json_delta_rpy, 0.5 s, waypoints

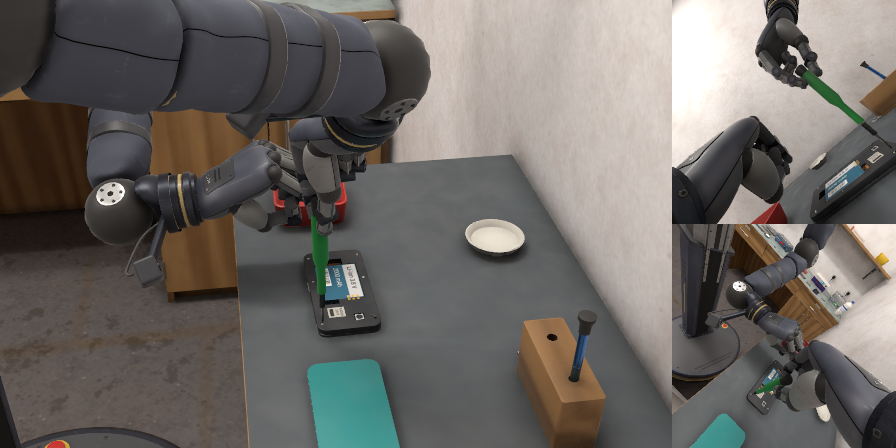R 443 -166 1027, 1 2 -100, -43 90 2, 1, tips 15 37 124, 16 62 125, 7 45 63, -10 43 56, -22 42 51. L 434 -49 961, 83 26 -49, -51 2 -86, 0, tips 21 -44 81, 17 -48 124, 6 -44 74, -10 -40 66, -23 -38 60. Base. Camera 509 -868 1489, -6 83 -56, 100 7 -1

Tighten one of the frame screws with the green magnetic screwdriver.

{"right": {"position": {"x": 1.9, "y": 3.9, "z": 0.1}, "rotation": {"roll": -0.1, "pitch": 0.0, "yaw": 63.5}, "grip": 0.00, "thumb": {"thumb_x": 3.3, "thumb_y": 19.1, "thumb_z": -7.1}, "index": {"index_x": 2.8, "index_y": -17.8, "index_z": -6.7}, "middle": {"middle_x": 0.0, "middle_y": 0.1, "middle_z": 0.0}, "ring": {"ring_x": -0.2, "ring_y": -0.6, "ring_z": -0.4}, "little": {"little_x": 0.6, "little_y": -0.7, "little_z": 0.6}}, "left": {"position": {"x": 1.4, "y": 0.7, "z": 0.0}, "thumb": {"thumb_x": 0.7, "thumb_y": -0.9, "thumb_z": 0.3}, "index": {"index_x": -0.4, "index_y": 0.2, "index_z": 0.6}, "middle": {"middle_x": -0.1, "middle_y": -0.2, "middle_z": 0.7}, "ring": {"ring_x": 0.3, "ring_y": 0.1, "ring_z": -0.3}, "little": {"little_x": 0.0, "little_y": 0.0, "little_z": -0.1}}, "base": {"forward": 1.1, "left": -0.1, "turn_left": 0.0}}
